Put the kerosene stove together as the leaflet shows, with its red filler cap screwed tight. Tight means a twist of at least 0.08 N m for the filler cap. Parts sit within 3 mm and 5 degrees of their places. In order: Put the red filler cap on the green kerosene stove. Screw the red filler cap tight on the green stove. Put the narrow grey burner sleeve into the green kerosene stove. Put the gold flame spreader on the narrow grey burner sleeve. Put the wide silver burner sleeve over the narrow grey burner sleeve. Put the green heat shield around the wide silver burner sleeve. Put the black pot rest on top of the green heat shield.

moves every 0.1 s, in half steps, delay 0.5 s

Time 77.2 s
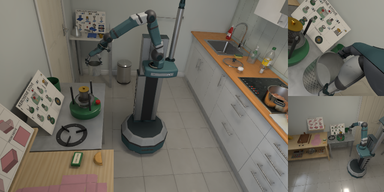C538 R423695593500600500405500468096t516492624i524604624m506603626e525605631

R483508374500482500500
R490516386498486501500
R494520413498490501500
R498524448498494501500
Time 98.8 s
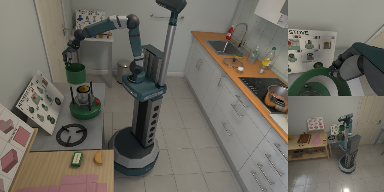C538 R388681552507591459414526544000t515540624i521551625m504554624e495601575

hold
R501500497499500498500
hold
hold
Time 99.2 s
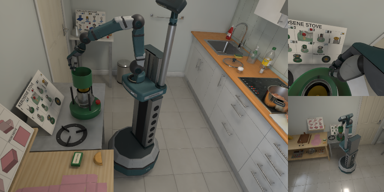C538 R399684543510591460410526536000t515540624i521551625m504554624e502601575

hold
hold
hold
R499514498501498497500
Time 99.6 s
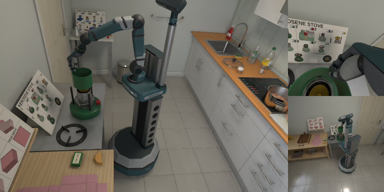C538 R399684542511591460410526536000t515540624i521551625m504554624e502601575

R499532498
R499556498
R500576500
R500586500
R500586500
R502576499
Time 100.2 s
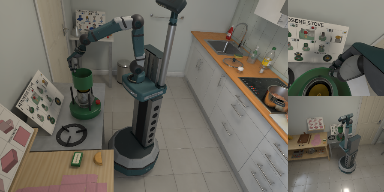C538 R399686542512591461410527535000t515540624i521551625m504554624e501601575

R502560499
R502540499
R501526502
R501518502
